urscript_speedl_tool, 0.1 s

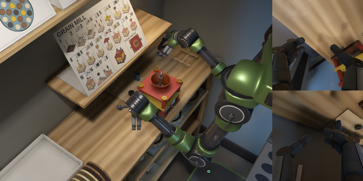R 149 1276 1398, -59 80 10, -2 10 -99, 29, tips 0 -24 146, 12 23 147, -12 23 146. L 14 1284 923, 0 100 0, -7 0 100, 60, tips 0 39 146, 12 -38 147, -12 -38 147. Base. Camera 1427, 1 76 65, 100 -1 0

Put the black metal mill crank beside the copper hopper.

speedl(in_tool([0.093, -0.202, 0.061, -0.36, 0.43, -0.40]), a=5) # right
rq_move(195) # right
set_thumb([0.000, 0.000, 0.000]) # right
set_index([0.000, 0.000, 0.000]) # right
set_middle([0.000, 0.000, 0.000]) # right
speedl(in_tool([0.000, 0.000, 0.000, 0.00, 0.00, 0.00]), a=5) # left
rq_move(134) # left
set_thumb([0.000, 0.000, 0.000]) # left
set_index([0.000, 0.000, 0.000]) # left
set_middle([0.000, 0.000, 0.000]) # left
set_base([0.000, 0.000, 0.00])
